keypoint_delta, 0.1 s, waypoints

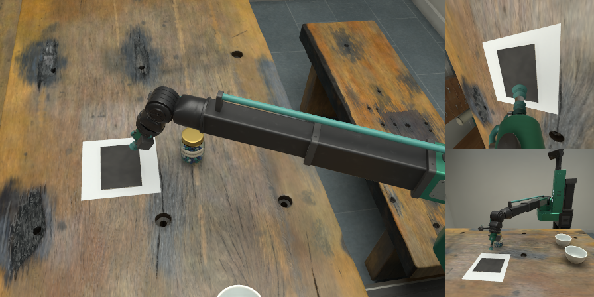R -168 905 784, -42 90 10, 88 39 27, 40. Camera 977, 5 75 66, 100 -7 0

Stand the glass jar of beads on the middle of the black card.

R558480502470469513460485515
